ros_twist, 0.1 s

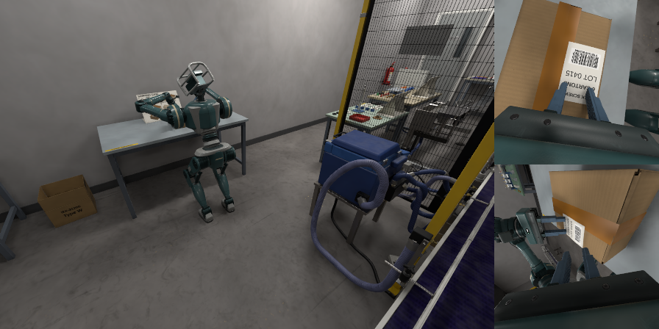R 508 -117 959, -29 76 -58, 23 -54 -81, 23. L 482 46 896, 1 -50 -87, -100 0 -1, 36. Base. Camera -1541 616 1503, 71 -48 -51, -56 -83 0

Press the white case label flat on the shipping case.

right_twist: {linear: {x: 0.025, y: -0.106, z: -0.030}, angular: {x: 0.27, y: -1.15, z: 0.52}}
right_gripper: {position: 0.058}
left_twist: {linear: {x: -0.001, y: -0.052, z: 0.072}, angular: {x: 0.00, y: 0.00, z: 0.00}}
left_gripper: {position: 0.036}
cmd_vel: {linear: {x: 0.000, y: 0.000}, angular: {z: 0.00}}
